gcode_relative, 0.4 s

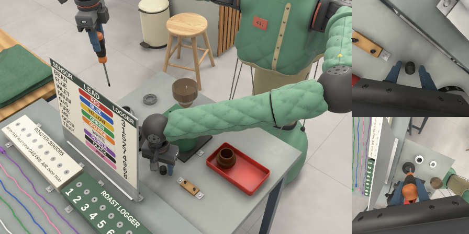R 768 -305 403, 0 1 -100, -91 -41 -1, 29. L 833 -66 18, 0 0 -100, 23 -97 0, 46. Camera 1343 394 989, -55 -42 -72, -56 83 -5

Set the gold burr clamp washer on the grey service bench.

T1 G91 G1 X0.6 Y0.0 Z-0.4 A0.0 B0.0 C0.0 S23.4
T2 G91 G1 X-0.2 Y-0.1 Z17.6
